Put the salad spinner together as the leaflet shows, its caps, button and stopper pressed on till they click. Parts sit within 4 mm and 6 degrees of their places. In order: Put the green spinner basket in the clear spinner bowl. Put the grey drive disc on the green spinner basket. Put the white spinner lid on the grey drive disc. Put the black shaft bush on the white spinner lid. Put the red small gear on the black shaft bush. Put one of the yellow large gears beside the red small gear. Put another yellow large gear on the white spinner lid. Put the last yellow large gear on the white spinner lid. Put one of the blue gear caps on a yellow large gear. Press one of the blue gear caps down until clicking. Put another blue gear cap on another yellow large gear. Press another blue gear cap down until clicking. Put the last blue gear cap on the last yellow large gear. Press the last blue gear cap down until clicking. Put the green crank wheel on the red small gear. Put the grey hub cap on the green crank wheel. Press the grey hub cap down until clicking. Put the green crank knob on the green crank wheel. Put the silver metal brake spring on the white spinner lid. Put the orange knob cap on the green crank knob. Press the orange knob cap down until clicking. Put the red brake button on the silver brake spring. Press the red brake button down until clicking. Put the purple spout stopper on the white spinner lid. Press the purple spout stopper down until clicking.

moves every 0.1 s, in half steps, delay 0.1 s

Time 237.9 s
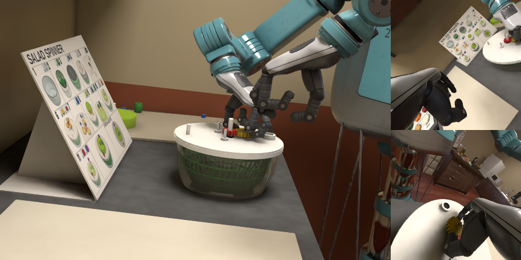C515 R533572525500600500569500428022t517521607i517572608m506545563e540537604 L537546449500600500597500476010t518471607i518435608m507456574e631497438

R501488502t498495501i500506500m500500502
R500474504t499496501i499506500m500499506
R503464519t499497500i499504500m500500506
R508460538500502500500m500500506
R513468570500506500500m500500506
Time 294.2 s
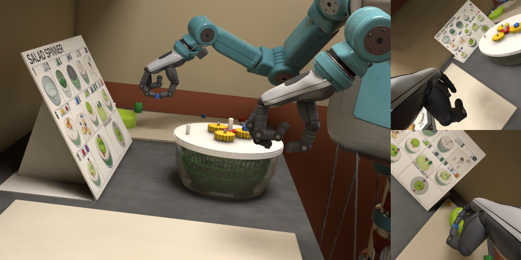C515 R484573609499600500400499495003t518533607i518557608m507545562e571547642 L537557449500600500597500475010t518471607i518435608m507456574e628530447

R542472405499460498500
R542474405498460501500
R542476405499460498500
R542476405499460498500
R539476404499460498500
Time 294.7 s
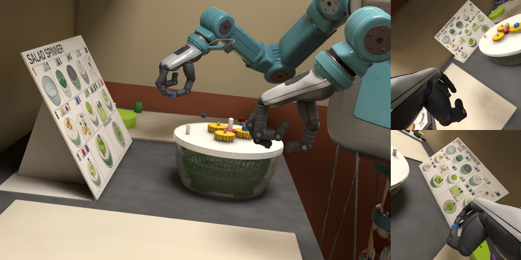C515 R495567585500600501408500460003t518533607i518557608m507545562e566545641 L537557449500600500597500475010t518471607i518435608m507456574e628529447

R541478403498462501500
R542478405498462501500
R542480405497462499500
R541484403499462498500
R543486402499462498500
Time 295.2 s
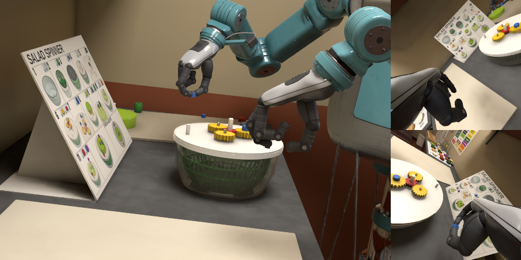C515 R506561560499600500428500431003t518533607i518557608m507545562e553541636 L537557449500600500597500475010t518471607i518435608m507456574e628529447

R543490402497464499500
R542498405497466499500
R535508418497466499500t500504498i502493496
R528518435500466500500
R517524458500468500500
